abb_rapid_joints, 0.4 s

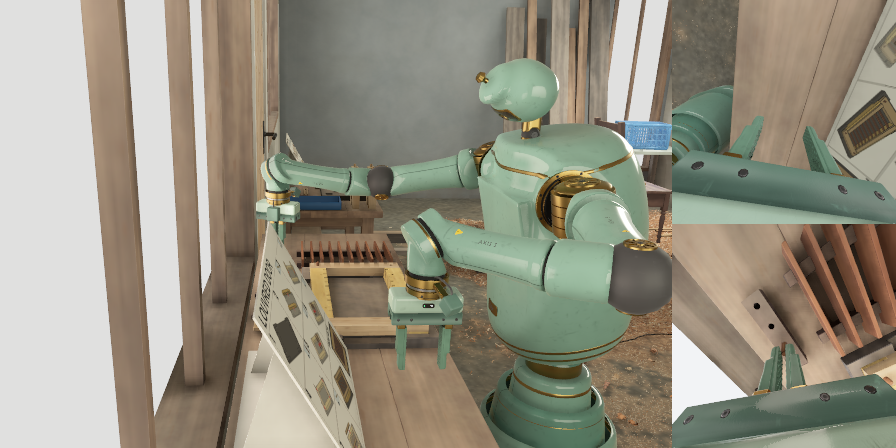R joints 83 30 -50 51 101 -126 -14, 658 -343 59, 0 -1 -100, -94 33 -1, 7. L joints 93 81 -82 127 122 -108 -10, 399 362 84, 0 0 -100, 100 1 0, 56. Torso joints 229. Base. Camera 598 1220 553, -6 -96 -27, -100 6 2
T_ROB_R: MoveAbsJ [83.0,29.8,-49.5,51.5,101.0,-125.7,-14.3], vmax, fine, tool0;
T_ROB_R: g_MoveTo 6.8;
T_ROB_L: MoveAbsJ [93.2,81.4,-82.5,126.6,122.4,-108.4,-9.6], vmax, fine, tool0;
T_ROB_L: g_MoveTo 55.9;
Set_torso [228.9];
Set_base [0.0,0.0,0.0];

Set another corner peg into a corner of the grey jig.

T_ROB_R: MoveAbsJ [86.0,32.4,-52.0,62.3,114.2,-136.9,1.8], vmax, fine, tool0;
T_ROB_R: g_MoveTo 0.0;
